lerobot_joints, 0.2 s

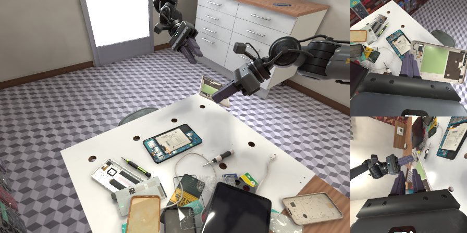R joints -9 64 -36 125 -26 14 -87, 282 -99 237, 17 92 -34, 36 -38 -85, 22. L joints 28 50 -94 129 19 -52 -152, 313 50 172, 54 -44 -72, -74 -65 -16, 0. Torso joints 528. Camera 723 353 520, -47 -58 -66, -80 60 5
{"right_j1.pos": -8.9, "right_j2.pos": 63.9, "right_j3.pos": -36.2, "right_j4.pos": 124.9, "right_j5.pos": -26.1, "right_j6.pos": 13.7, "right_j7.pos": -87.2, "right_grip.pos": 23, "left_j1.pos": 28.0, "left_j2.pos": 50.1, "left_j3.pos": -94.0, "left_j4.pos": 129.5, "left_j5.pos": 19.1, "left_j6.pos": -51.7, "left_j7.pos": -151.8, "left_grip.pos": 0, "t1.pos": 528.4}

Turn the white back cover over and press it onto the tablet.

{"right_j1.pos": -8.8, "right_j2.pos": 63.9, "right_j3.pos": -36.2, "right_j4.pos": 124.9, "right_j5.pos": -26.2, "right_j6.pos": 13.7, "right_j7.pos": -87.1, "right_grip.pos": 23, "left_j1.pos": 40.0, "left_j2.pos": 52.4, "left_j3.pos": -89.8, "left_j4.pos": 128.8, "left_j5.pos": -7.1, "left_j6.pos": -37.8, "left_j7.pos": -146.1, "left_grip.pos": 0, "t1.pos": 528.4}
